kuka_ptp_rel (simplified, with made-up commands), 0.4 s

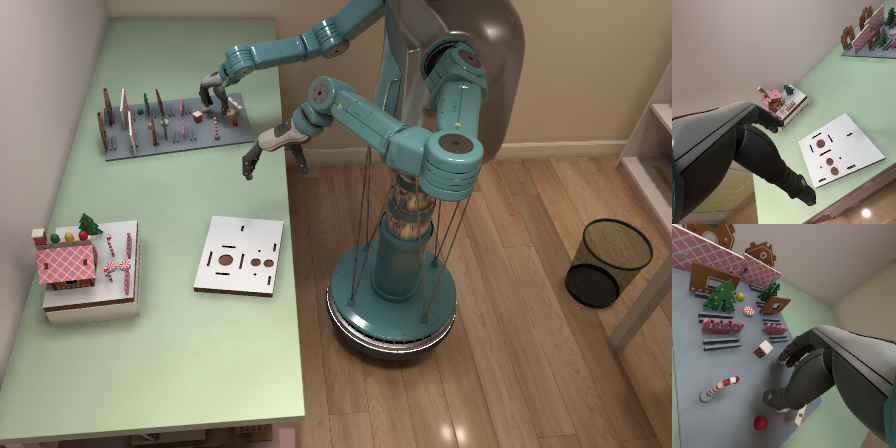R joints 39 18 -34 72 -3 -80 71, 576 -274 66, 0 0 -100, 72 -69 0, 51, tips 15 14 124, 21 80 125, 4 80 125. L joints 118 78 -113 137 60 -68 65, 412 294 313, 0 0 -100, -100 0 0, 96, tips 15 12 123, 21 -106 124, 4 -106 125. Torso joints 378. Base. Camera 440 1233 1162, -12 -67 -73, -99 11 6

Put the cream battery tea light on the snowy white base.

R: PTP_REL {A1 -4.18, A2 5.87, A3 0.28, A4 7.84, A5 4.77, A6 3.82, A7 -6.98}
R: GRIP(51.4)
